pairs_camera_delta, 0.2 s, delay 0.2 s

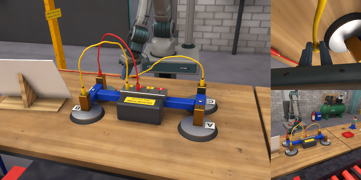R -51 -67 1220, -31 78 54, -66 23 -72, 15. Base. Camera 606, -4 -87 -49

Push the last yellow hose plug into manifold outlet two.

position x=+43 y=-42 z=-53 rotation rx=-21.1 ry=+12.9 rz=-2.6 grip=-14 | base forward=+0 left=+0 turn_left=+0.0
